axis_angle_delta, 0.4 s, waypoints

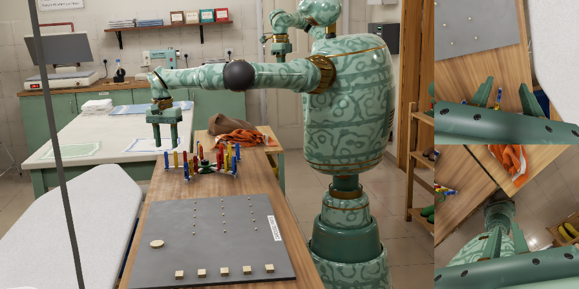R 299 -159 329, 0 0 -100, 0 -100 0, 21. L 481 484 183, 0 0 -100, 100 4 0, 50. Base. Camera -371 1798 598, 44 -86 -27, -90 -44 -7

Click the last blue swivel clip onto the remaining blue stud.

right position: 0.0 0.0 0.0
left position: 0.0 0.1 0.0; rotation: 0.98 -0.10 0.17 0.4
base: 0.0 0.0 0.0
